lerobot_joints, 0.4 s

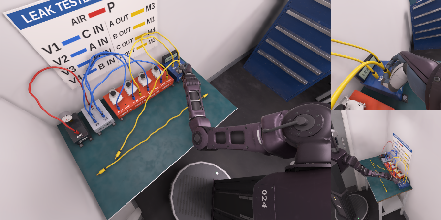R joints 26 2 75 82 -26 -26 76, 372 -616 879, 73 -48 -48, -58 -81 -7, 0, tips 12 31 88, 15 49 91, 6 36 55, -8 33 50, -17 31 46. Torso joints 747. Base. Camera 353 -13 1525, 5 -45 -89, -98 -19 4
{"j1.pos": 26.1, "j2.pos": 1.7, "j3.pos": 75.3, "j4.pos": 82.4, "j5.pos": -25.8, "j6.pos": -26.2, "j7.pos": 76.3, "grip.pos": 0, "thumb_x.pos": 12.2, "thumb_y.pos": 30.6, "thumb_z.pos": 88.4, "index_x.pos": 15.3, "index_y.pos": 48.8, "index_z.pos": 91.3, "middle_x.pos": 5.8, "middle_y.pos": 36.3, "middle_z.pos": 55.2, "ring_x.pos": -8.0, "ring_y.pos": 33.2, "ring_z.pos": 49.6, "little_x.pos": -17.1, "little_y.pos": 31.4, "little_z.pos": 46.4, "t1.pos": 746.6, "forward.pos": 0.0, "left.pos": 0.0, "turn_left.pos": 0.0}

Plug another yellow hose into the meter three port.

{"j1.pos": 27.6, "j2.pos": 3.3, "j3.pos": 76.1, "j4.pos": 78.2, "j5.pos": -26.3, "j6.pos": -24.4, "j7.pos": 77.1, "grip.pos": 0, "thumb_x.pos": 17.3, "thumb_y.pos": 48.4, "thumb_z.pos": 77.3, "index_x.pos": 19.9, "index_y.pos": 29.8, "index_z.pos": 77.4, "middle_x.pos": 5.7, "middle_y.pos": 36.2, "middle_z.pos": 55.7, "ring_x.pos": -8.2, "ring_y.pos": 33.4, "ring_z.pos": 49.7, "little_x.pos": -16.5, "little_y.pos": 31.3, "little_z.pos": 46.6, "t1.pos": 746.6, "forward.pos": -0.1, "left.pos": 0.2, "turn_left.pos": 0.0}
